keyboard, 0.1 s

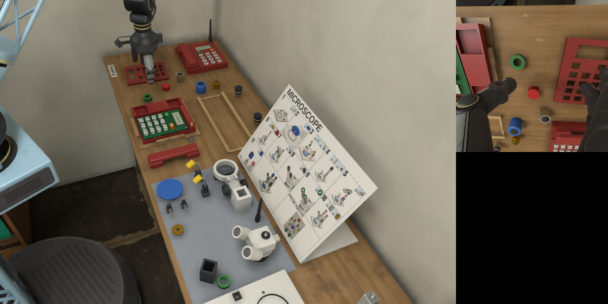R -262 842 1199, 1 100 -5, -34 5 94, 108, tips 0 -38 176, 30 112 167, 0 93 174, -30 112 166. Base. Camera 933, 4 72 69, 100 -5 0

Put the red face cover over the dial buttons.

> a6 f4 w22 l1 z6 middle 0 1 0
